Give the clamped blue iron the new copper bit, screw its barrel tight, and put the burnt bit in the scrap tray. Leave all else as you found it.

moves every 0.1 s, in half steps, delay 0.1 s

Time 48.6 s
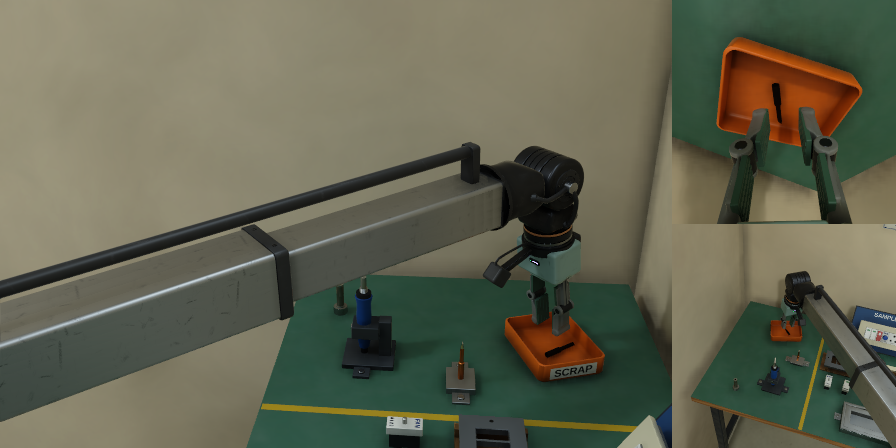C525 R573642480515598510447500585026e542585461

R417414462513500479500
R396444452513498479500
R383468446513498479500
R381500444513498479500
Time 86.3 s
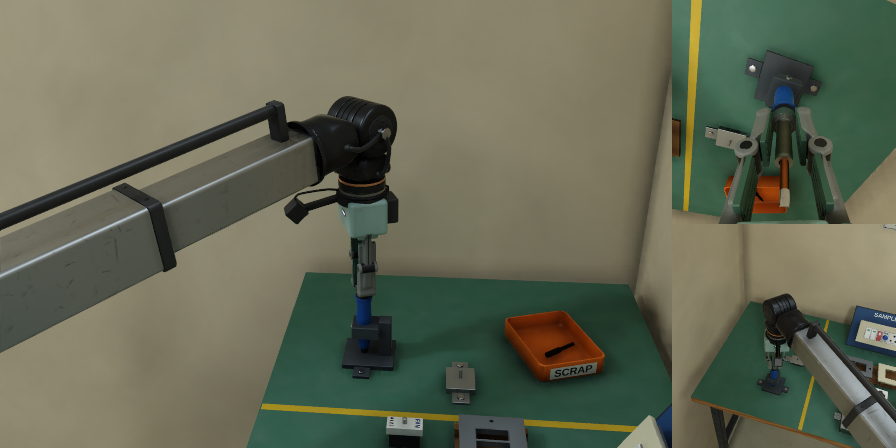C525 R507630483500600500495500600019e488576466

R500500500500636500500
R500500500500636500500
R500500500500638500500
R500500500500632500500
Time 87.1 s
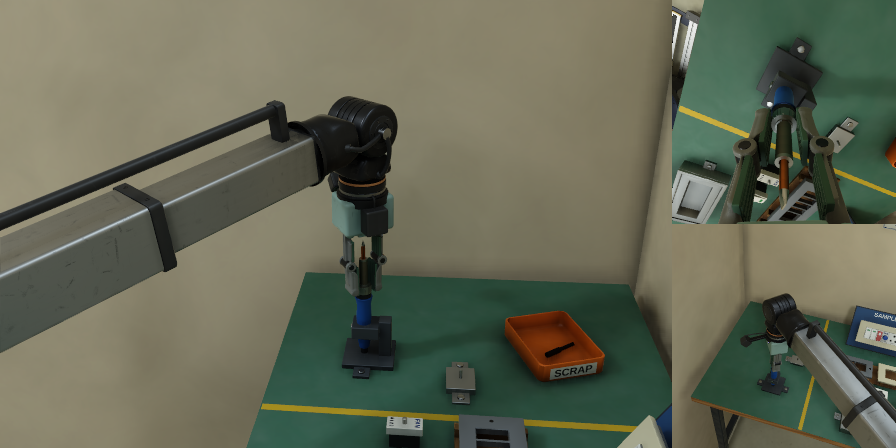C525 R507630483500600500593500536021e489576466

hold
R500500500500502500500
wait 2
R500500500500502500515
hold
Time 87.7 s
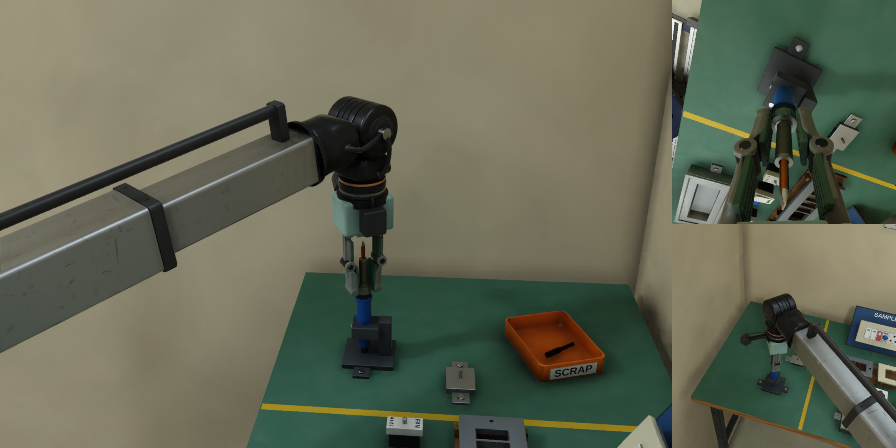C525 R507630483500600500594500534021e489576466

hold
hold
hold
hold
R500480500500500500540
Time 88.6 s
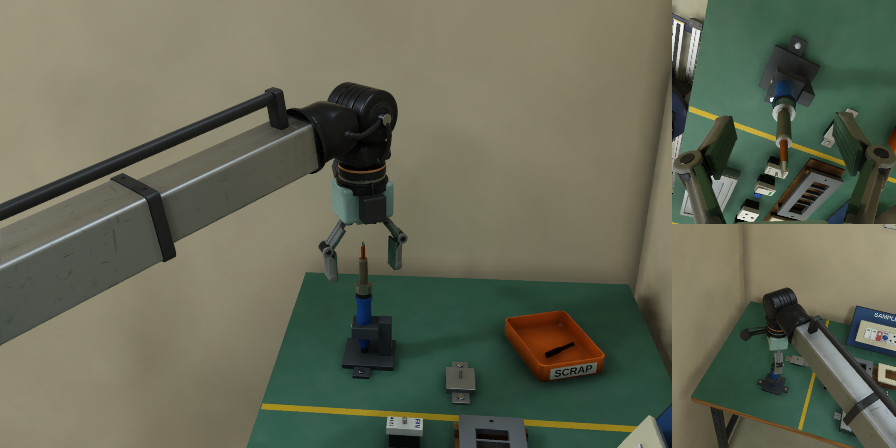C525 R507621483500600500594500534090e488566466

R468374472
R458388460
R452408455
R459438462
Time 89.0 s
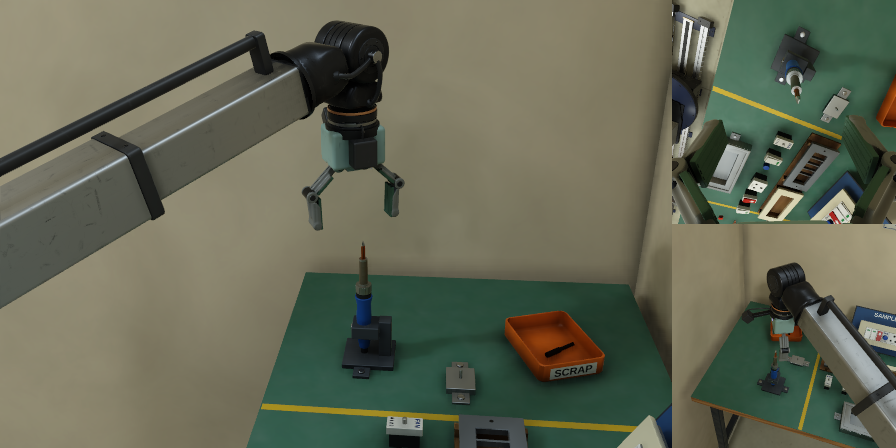C525 R502601479500600500594500534096e483549461

R473466476
hold
hold
hold
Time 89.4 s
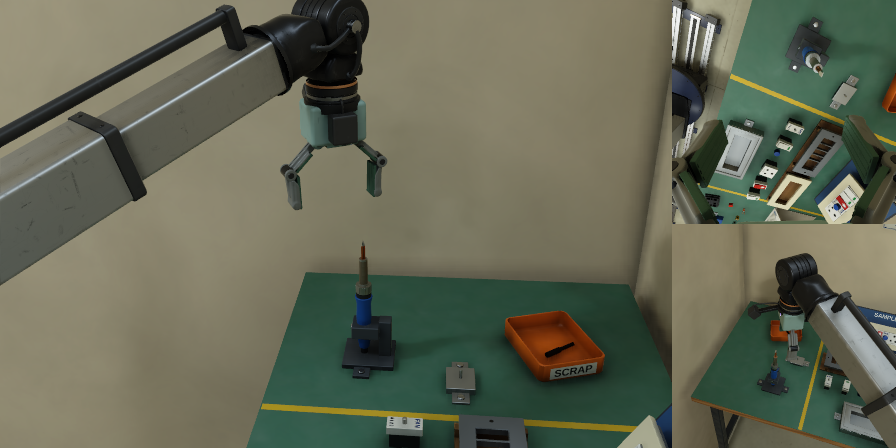C525 R498595475500600500594500534096e480546459

hold
hold
hold
hold
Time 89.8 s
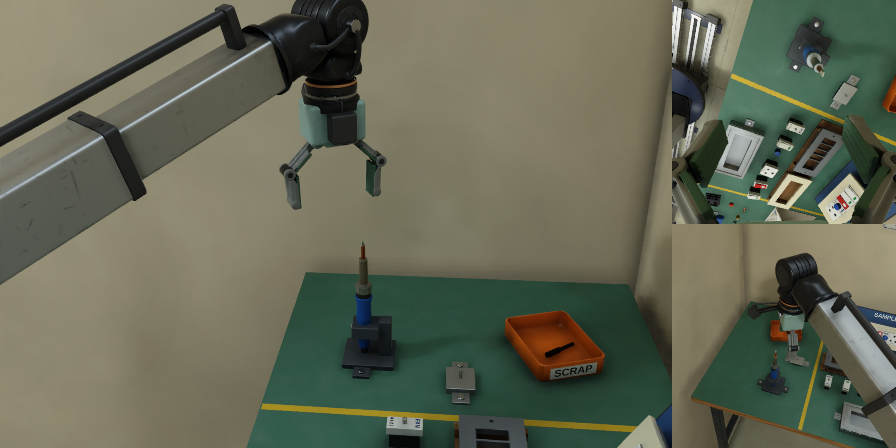C525 R498595475500600500594500534096e480546459

hold
hold
hold
hold
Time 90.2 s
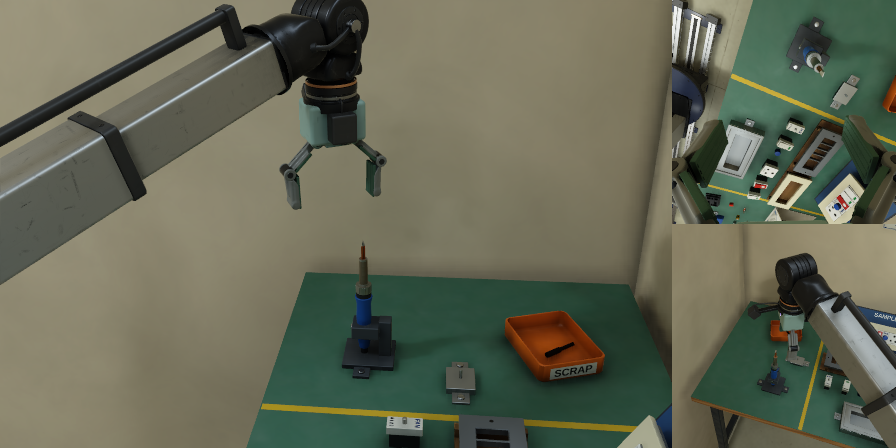C525 R498595475500600500594500534096e480546459

done
